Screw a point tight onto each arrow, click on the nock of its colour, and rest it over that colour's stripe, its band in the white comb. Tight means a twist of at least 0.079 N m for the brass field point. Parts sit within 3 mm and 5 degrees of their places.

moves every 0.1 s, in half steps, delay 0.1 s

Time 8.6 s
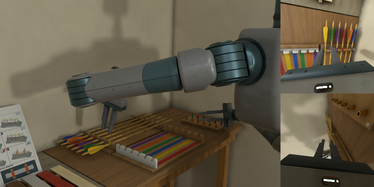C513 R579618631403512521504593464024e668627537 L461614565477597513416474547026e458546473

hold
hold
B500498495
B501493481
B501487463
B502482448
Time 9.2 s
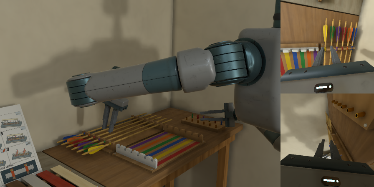C513 R581618632403512522504593464024e670627536 L462614566478597513416474548026e458546477

B502479443
R504500500 B502480447
B501486460
L496498493500500500500 B500493479
hold
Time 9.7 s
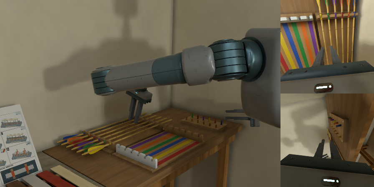C513 R622619643409512540497593464024e689627532 L492614601480597517427474563026e470546511

L492500493
hold
hold
hold
hold
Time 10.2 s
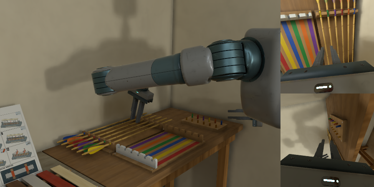C513 R622618642410512541497593464024e690627531 L493614601481597517428474564026e471546512

hold
hold
L499508498
L498522501
L497546504
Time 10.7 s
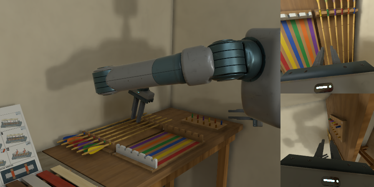C513 R622618642410512541496593464024e690627531 L493614602481597517428474564026e471546513

L494566505
L491582504
L489588505
L491582504
L493570504
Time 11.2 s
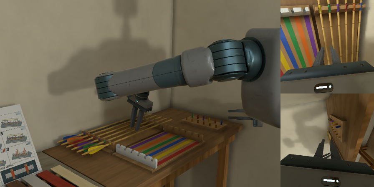C513 R622618642410512541497593464024e690627531 L491628603481597517427474564026e473552513

L496548502
L498528501
hold
L500502500500500500474
hold
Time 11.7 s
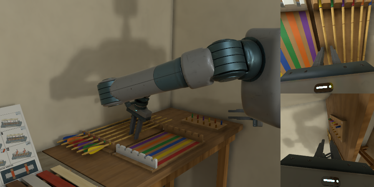C513 R622618642410512541496593464024e690627531 L490638604481597517428474564026e475557513

hold
hold
hold
L501494497
L501488497
L501466497
